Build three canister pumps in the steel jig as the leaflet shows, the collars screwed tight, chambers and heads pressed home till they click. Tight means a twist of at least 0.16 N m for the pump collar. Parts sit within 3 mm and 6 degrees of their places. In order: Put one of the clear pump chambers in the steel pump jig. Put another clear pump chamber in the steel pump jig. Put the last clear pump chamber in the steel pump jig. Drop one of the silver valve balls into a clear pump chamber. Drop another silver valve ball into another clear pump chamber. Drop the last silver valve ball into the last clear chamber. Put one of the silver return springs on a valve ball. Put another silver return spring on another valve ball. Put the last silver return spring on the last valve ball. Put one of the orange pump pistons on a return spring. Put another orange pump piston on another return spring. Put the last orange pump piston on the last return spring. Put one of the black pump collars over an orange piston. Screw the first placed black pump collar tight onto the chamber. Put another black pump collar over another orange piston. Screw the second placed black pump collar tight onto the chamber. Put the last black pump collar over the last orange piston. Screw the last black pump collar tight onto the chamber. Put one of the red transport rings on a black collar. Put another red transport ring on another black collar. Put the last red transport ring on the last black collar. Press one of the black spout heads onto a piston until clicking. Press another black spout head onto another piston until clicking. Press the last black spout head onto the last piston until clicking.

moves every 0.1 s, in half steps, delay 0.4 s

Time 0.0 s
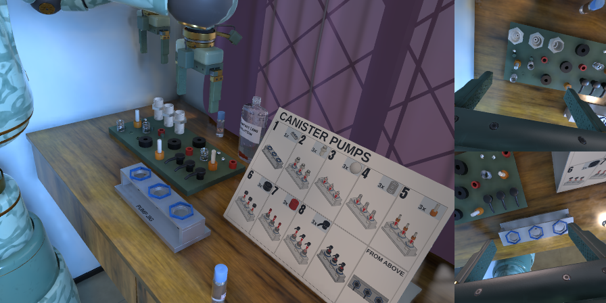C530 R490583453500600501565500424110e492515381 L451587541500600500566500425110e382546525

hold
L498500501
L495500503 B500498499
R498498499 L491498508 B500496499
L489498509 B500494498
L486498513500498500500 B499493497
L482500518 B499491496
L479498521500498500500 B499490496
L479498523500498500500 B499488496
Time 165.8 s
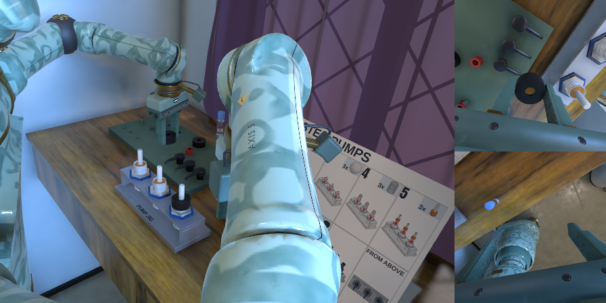C530 R512583341500600501539500408110e504551271 L471619469500600501452501412041e402562495

L500508416498466499500
L500518450498482501500
L500518479
hold
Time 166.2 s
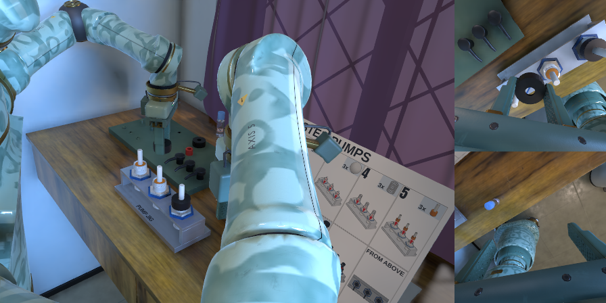C530 R512583341500600501539500408110e504551271 L471612445501600501495501400041e413553490

L500504500
hold
hold
hold
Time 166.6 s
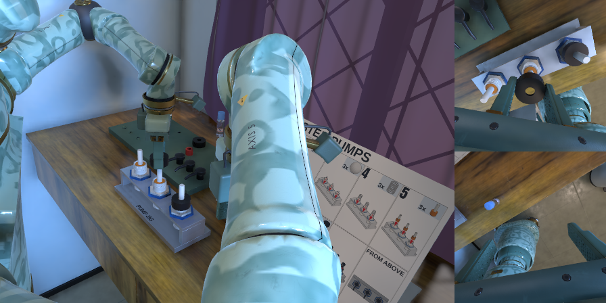C530 R512583341500600501539500408110e504551271 L471616437500600500507500400041e421550487

L498504499
L498508499
L498510499
L498510499
L498510499
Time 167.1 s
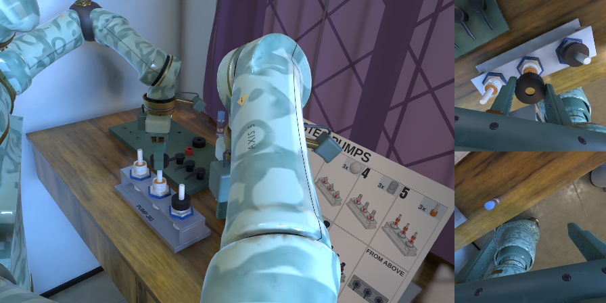C530 R512583341500600501539501408110e504551271 L471616437500600500507500400041e421551487

L498512499
L498512499
L498512499
L500510500
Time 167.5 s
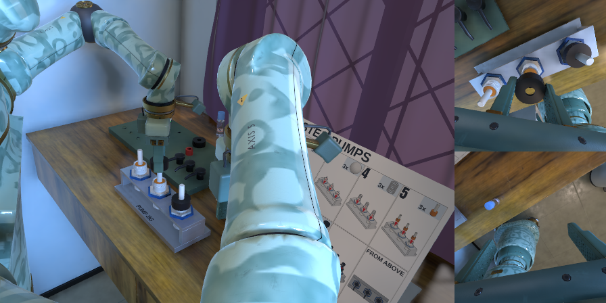C530 R512583341500600501539501408110e504551271 L471618437500600500507500400041e421552487

L500510500
L500510500
L498510499
L498512499
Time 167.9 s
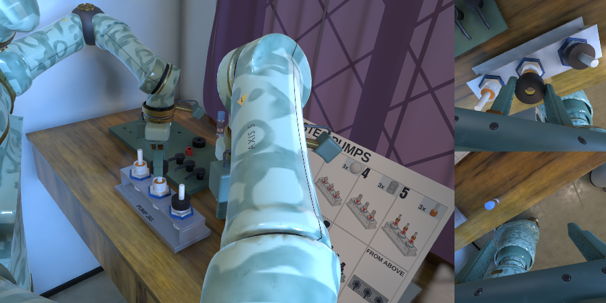C530 R512583341500600501539501408110e504551271 L471621437500600500507500400041e421553487

L498512499
L500510500
L500510500
L498510499
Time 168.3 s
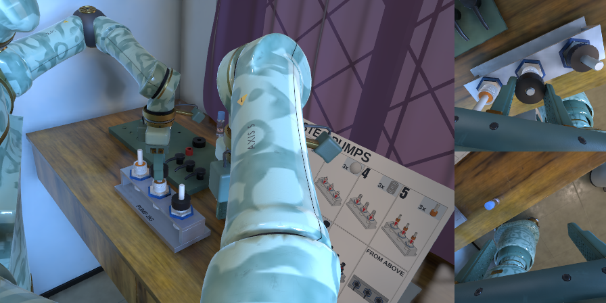C530 R512583341500600501539501408110e504551271 L471623437500600500507500400041e422555488

L498510499
L498508499
hold
hold
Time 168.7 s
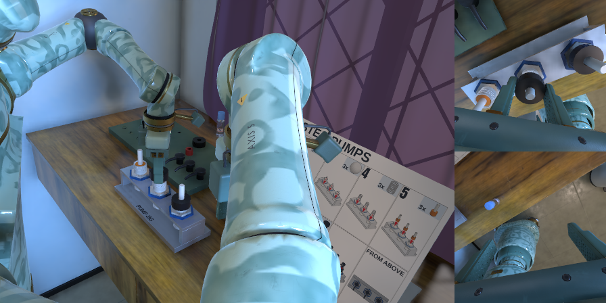C530 R512583341500600501539501408110e504551271 L471626437500600500507500400041e422556488

L500498500
L500498500500500500510
L500498500500500500509
hold
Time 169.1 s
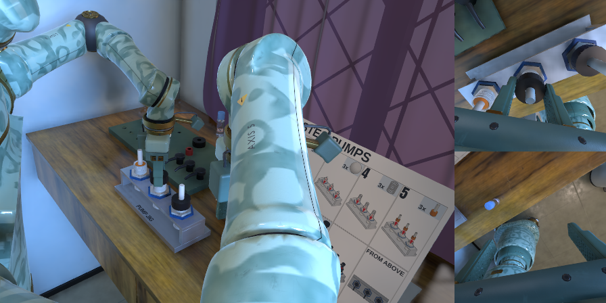C530 R512583341500600501539501408110e504551271 L471627437500600500507500400041e422557488

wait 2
L499498498501474498500
L499500498501438498500
L498500499500416500500
L498500499500410500500
